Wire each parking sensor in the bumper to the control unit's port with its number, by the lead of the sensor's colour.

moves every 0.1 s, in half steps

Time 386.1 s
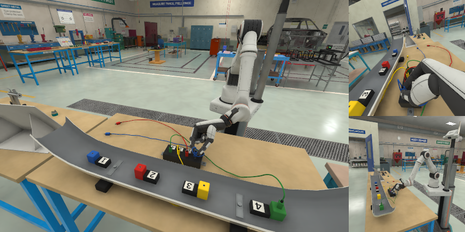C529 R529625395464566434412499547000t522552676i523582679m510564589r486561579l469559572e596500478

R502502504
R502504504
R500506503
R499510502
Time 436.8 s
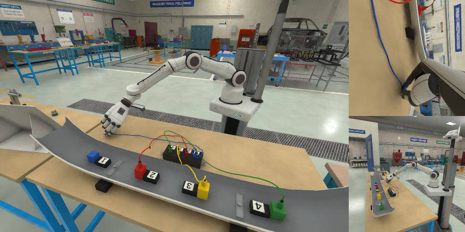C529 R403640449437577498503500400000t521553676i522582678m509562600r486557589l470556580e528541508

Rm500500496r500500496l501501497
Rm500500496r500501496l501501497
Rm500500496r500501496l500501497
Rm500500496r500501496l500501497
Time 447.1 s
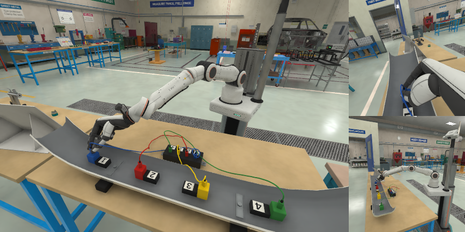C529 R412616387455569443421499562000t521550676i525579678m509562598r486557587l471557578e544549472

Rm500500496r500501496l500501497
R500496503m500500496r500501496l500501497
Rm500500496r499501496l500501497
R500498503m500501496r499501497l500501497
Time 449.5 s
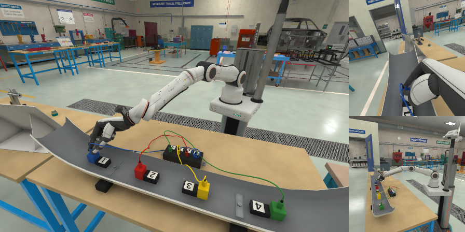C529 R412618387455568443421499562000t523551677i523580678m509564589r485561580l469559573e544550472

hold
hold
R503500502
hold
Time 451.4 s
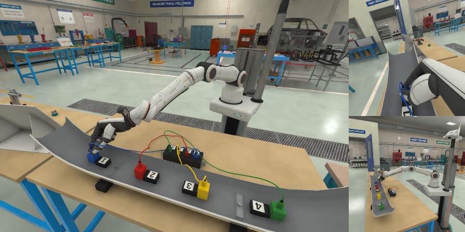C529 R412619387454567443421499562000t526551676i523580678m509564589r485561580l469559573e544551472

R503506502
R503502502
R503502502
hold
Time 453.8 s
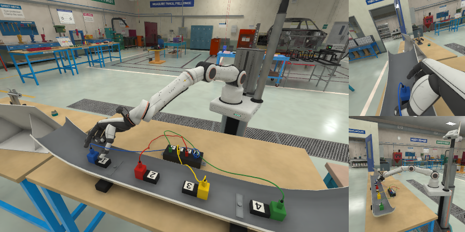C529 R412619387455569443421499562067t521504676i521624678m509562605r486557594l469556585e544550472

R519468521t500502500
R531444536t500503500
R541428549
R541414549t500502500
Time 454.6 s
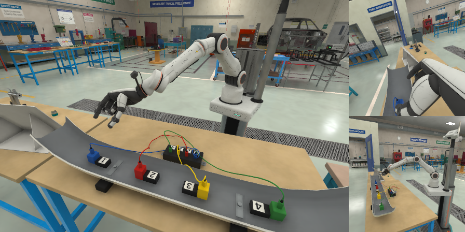C529 R425588401452565441421498562063t521509676i521624678m509562605r486557594l469556585e557515484

R520410517495500507500
R517432514
R513456509497500500500
R508478506497500500500
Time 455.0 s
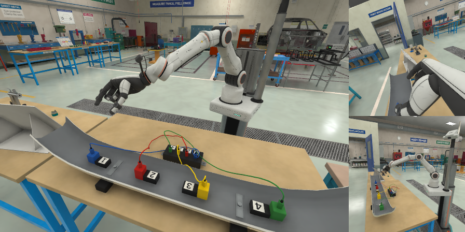C529 R428572404450562440422498562063t521509676i521624678m509562605r486557594l469556585e562507489

hold
hold
hold
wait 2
R500496500
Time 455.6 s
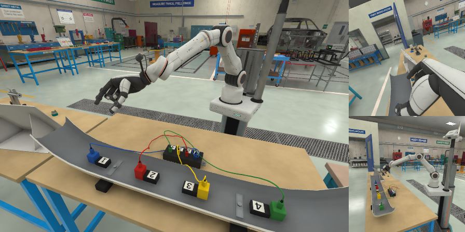C529 R428572404450562439422497562063t521509676i521624678m509562605r486557594l469556585e563507489

hold
hold
hold
hold
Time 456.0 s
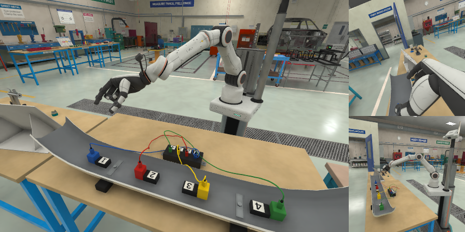C529 R428571403450562439422497562063t521509676i521624678m509562605r486557594l469556585e563507489

hold
hold
hold
hold
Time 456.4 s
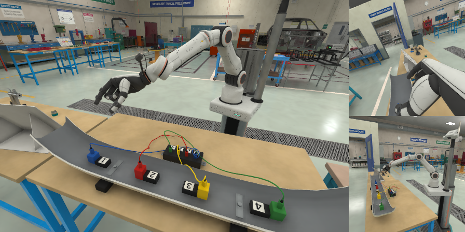C529 R428571403450562439422497562063t521509676i521624678m509562605r486557594l469556585e563507489

done
